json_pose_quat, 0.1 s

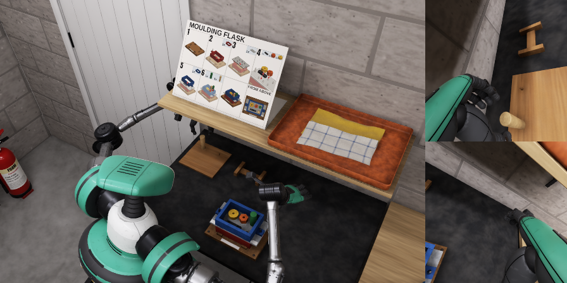R 499 -299 1033, -1 0 -100, 100 1 -1, 96, tips 15 -36 106, 21 129 107, 4 130 108, -13 131 104, -30 124 85. L 644 298 896, 0 0 -100, -70 71 -1, 53, tips 15 -13 124, 21 -81 125, 4 -81 125, -13 -81 122, -28 -83 109. Base. Camera -213 -769 2186, 46 54 -70, 73 -68 -4
{"right": {"position": [0.499, -0.299, 1.033], "rotation": [0.004, -0.705, -0.709, 0.001], "gripper": 0.096, "thumb": [0.015, -0.036, 0.106], "index": [0.021, 0.129, 0.107], "middle": [0.004, 0.130, 0.108], "ring": [-0.013, 0.131, 0.104], "little": [-0.030, 0.124, 0.085]}, "left": {"position": [0.644, 0.298, 0.896], "rotation": [0.001, -0.379, 0.925, -0.003], "gripper": 0.053, "thumb": [0.015, -0.013, 0.124], "index": [0.021, -0.081, 0.125], "middle": [0.004, -0.081, 0.125], "ring": [-0.013, -0.081, 0.122], "little": [-0.028, -0.083, 0.109]}, "base": [0.000, 0.000, 0.000]}

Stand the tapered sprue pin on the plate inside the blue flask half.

{"right": {"little": [-0.030, 0.125, 0.083]}, "left": {"position": [0.643, 0.300, 0.876], "rotation": [0.000, -0.383, 0.924, -0.003], "gripper": 0.031, "thumb": [0.015, -0.025, 0.124], "index": [0.021, -0.069, 0.125], "middle": [0.004, -0.069, 0.125], "ring": [-0.013, -0.069, 0.122], "little": [-0.028, -0.071, 0.109]}}
